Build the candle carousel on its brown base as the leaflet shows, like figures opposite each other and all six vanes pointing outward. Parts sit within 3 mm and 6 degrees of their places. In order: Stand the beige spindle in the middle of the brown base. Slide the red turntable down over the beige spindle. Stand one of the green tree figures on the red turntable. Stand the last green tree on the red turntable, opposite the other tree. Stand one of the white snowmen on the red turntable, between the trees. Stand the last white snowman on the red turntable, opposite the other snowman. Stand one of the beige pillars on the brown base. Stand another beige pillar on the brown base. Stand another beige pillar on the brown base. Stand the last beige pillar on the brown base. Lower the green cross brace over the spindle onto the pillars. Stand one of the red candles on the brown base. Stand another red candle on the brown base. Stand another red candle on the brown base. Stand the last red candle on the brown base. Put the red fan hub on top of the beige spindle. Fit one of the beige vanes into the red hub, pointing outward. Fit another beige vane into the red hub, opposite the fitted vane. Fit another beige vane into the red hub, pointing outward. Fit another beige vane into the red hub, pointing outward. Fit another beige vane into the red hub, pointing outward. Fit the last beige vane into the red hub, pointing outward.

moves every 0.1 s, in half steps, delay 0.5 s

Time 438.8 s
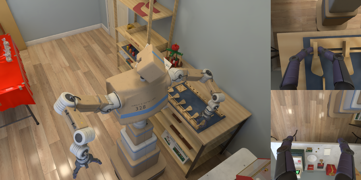C546 R439767358500600500586500552126t500426646i500574647e415686407 L639843484473595484449500586009t500512646i500486647e642755541

L498488502
L500480502t500477487
L500472502
L498464500
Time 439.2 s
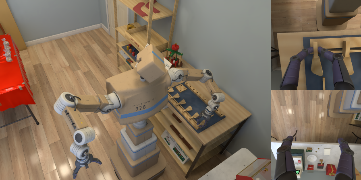C546 R439768358500600500586500552126t500426646i500574647e415686407 L639843484473595484449500586006t500511645i500488646e642755541

L498458502
L498458502
L498460500
L498466502e504478502
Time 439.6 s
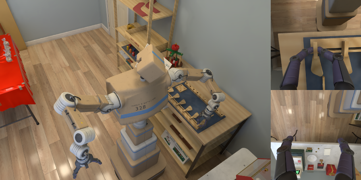C546 R439767358500600500586500552126t500426646i500574647e415686407 L639841484473595484449500586005t500510645i500488646e642754541

L498474502
L500486502
hold
hold
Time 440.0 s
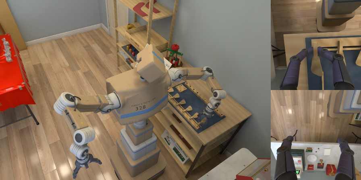C546 R439767358500600500586500552126t500426646i500574647e415686407 L639833484473595484449500586005t500510645i500488646e643750542

hold
R498494502 L498494502
R498484502e502486498 L498482502e500490496
R498468502e502470498 L498468502e500476496
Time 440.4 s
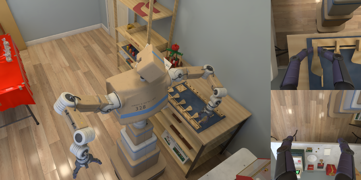C546 R439767358500600500586500552126t500426646i500574647e415686407 L639829484473595484449500586005t500510645i500488646e643747543

R498454502e504456498 L498454500e500464496
R498446502e506450500 L498444502e500460498
R498446502e506452500 L498444502e500460498
R498450502e504454498 L498450502e500460498
R500454502e504456498 L498454502e500462496
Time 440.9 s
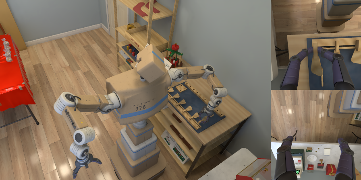C546 R439766358500600501586500552126t500426646i500574647e416686407 L639827484473595484449500586005t500510645i500488646e643746543

R500454502e504456498 L500454502e500462496
R498456502e502458498 L500456502e500464496
R498458502e502460496 L498458502e500464496
R498456502e502458496 L498456502e500462496
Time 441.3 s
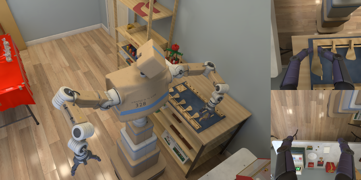C546 R438756358500600500586500552126t500426646i500574647e416676408 L639817484473595484449500586005t500510645i500488646e643738543

R498456502e502456498 L498454502e500462496
R498462502e500460496 L498460502e500466496
R498474502e498470494 L498474502e498476496
hold
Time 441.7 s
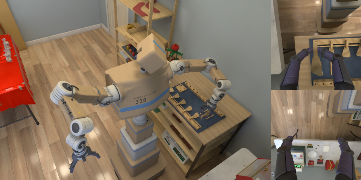C546 R439747358500600500586500552126t500426646i500574647e416667408 L639808484473595484449500586005t500510645i500488646e643729543

hold
hold
hold
L498496502
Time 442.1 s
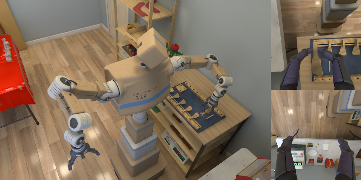C546 R439739358500600500586500552126t500426646i500574647e416658408 L639800484473595484449500586005t500510645i500488646e643721543

B499500500
B494501500
B485503500
B476506500
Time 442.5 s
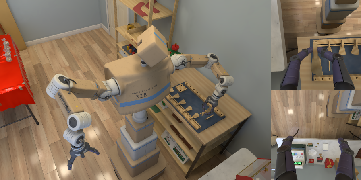C546 R439738358500600500586500552126t500426646i500574647e415657407 L639799483473595484449500586005t500510645i500488646e642720543

B467508500
B457509500
B449510500
B444512500
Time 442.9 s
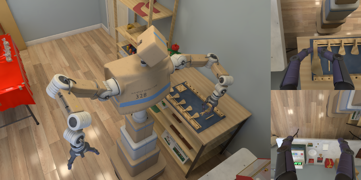C546 R438738359500600501586500552126t500426646i500574647e415657408 L639799484473595485449499586005t500510645i500488646e642720544

B438514500
B433515500
B429515500
B428515500
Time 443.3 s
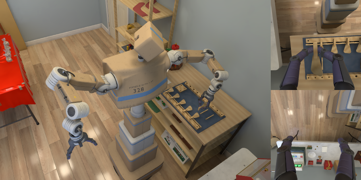C546 R433738374500600500586500552126t500426646i500574647e410657421 L634799499473595484449500586005t500510645i500488646e638719557

B427515500
B429515500
B429516500
B433515500
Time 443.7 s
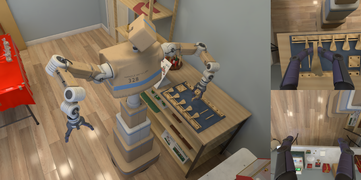C546 R425738398500600501586500552126t500426646i500574647e403657445 L625799524473595484449500586005t500510645i500488646e630719580

B437514500
B443512500
B449511500
B458509500
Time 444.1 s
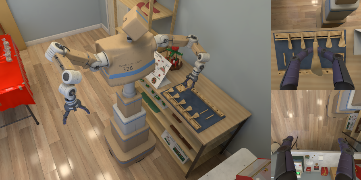C546 R415738427500600500586500552126t500426646i500574647e393657473 L615799553473595484449500586005t500510645i500488646e620720608

B465508500
B474505500
B483503500
R498500498
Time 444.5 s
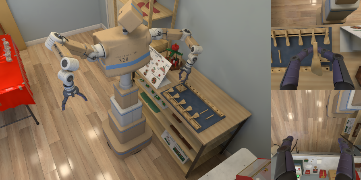C546 R407737452500600500586500552126t500426646i500574647e385657498 L607799577473595484449500586005t500510645i500488646e611720634

hold
hold
hold
hold
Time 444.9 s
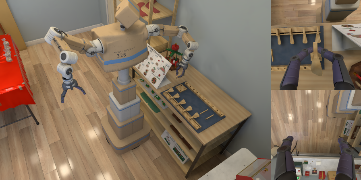C546 R402737465500600500586500552126t500426646i500574647e380657512 L603799590473595484449500586005t500510645i500488646e606720648

hold
hold
hold
hold
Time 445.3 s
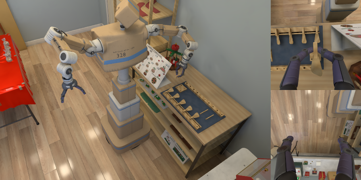C546 R402738464500600501586500552126t500426646i500574647e379657514 L603799590473595484449500586005t500510645i500488646e606720650

L498490512500498500500
L496480528500492500500
L497468554500486498500
L497460574500480498500
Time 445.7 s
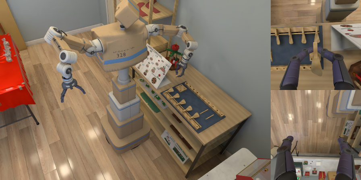C546 R402738465500600500586500552126t500426646i500574647e378657514 L602799591473595484449500586005t500510645i500488646e606720650

L495456596500474500500e467332550
L493454612498468500500e446342543
L491460622498464500500
L492468626498464500500
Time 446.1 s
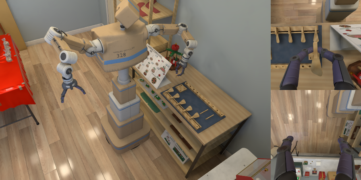C546 R402738465500600500586500552126t500426646i500574647e379657514 L602797594474595484446500584005t500510645i500488646e605716653

L492474628498464500500
L492476630500464500500
L492478628500464500500
R498498502 L492478626500464500500
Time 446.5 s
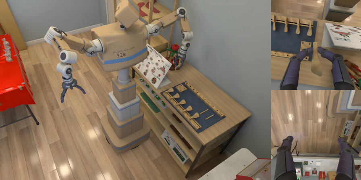C546 R402738465500600500586500552126t500426646i500574647e379657514 L602788613479596480431500572005t500510645i500488646e599686663

L492480626500464500500
L490482628502464500500
L492482628502464500500
L496482626502464500500
